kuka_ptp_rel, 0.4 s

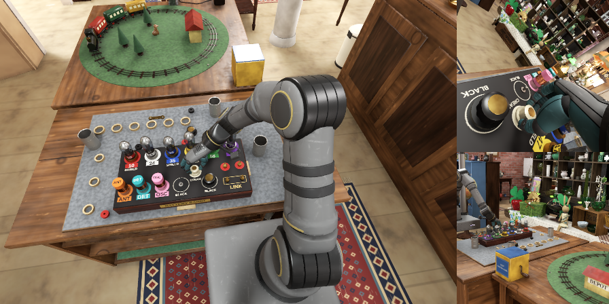R joints 4 34 18 113 51 50 -134, 384 203 85, -1 16 -99, -25 95 16, 25, tips 13 19 104, 18 56 106, 3 57 106. Torso joints 520. Base. Head -9 56. Camera 10 148 725, 55 -8 -83, -15 -99 0

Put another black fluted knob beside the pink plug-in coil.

PTP_REL {A1 -0.67, A2 -7.35, A3 -0.38, A4 -0.80, A5 -2.14, A6 4.30, A7 8.39}
GRIP(49.9)
SET_thumb({thumb_x -0.1, thumb_y -11.2, thumb_z 0.0})
SET_index({index_x -0.4, index_y 14.3, index_z -1.0})
SET_middle({middle_x 0.0, middle_y 14.1, middle_z -0.8})
